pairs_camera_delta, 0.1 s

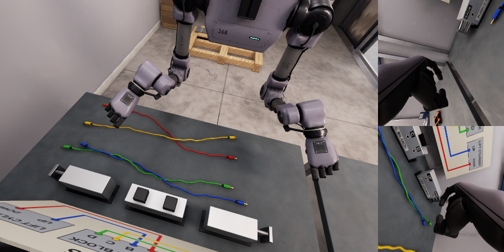R -285 -24 661, -68 44 58, -15 69 -71, 11, tips 16 28 108, 23 65 110, 5 43 74, -11 40 66, -27 38 59. L 456 166 601, 46 74 48, 31 -65 70, 11, tips 16 -28 109, 23 -65 109, 5 -43 74, -11 -40 66, -27 -38 60. Base. Camera 700, 9 -60 -79

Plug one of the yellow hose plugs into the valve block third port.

R: position x=-12 y=-3 z=+5 rotation rx=+0.0 ry=+0.3 rz=+0.7 grip=-1 thumb thumb_x=+0 thumb_y=+0 thumb_z=+0 index index_x=+0 index_y=+0 index_z=-1 middle middle_x=+0 middle_y=+0 middle_z=-1 ring ring_x=+0 ring_y=-1 ring_z=+0 little little_x=+0 little_y=-1 little_z=+0 | L: position x=+0 y=+0 z=+0 index index_x=+0 index_y=+0 index_z=+0 middle middle_x=+0 middle_y=+0 middle_z=+0 ring ring_x=+0 ring_y=+0 ring_z=+0 little little_x=+0 little_y=+0 little_z=+0 | base forward=+0 left=+0 turn_left=+0.0
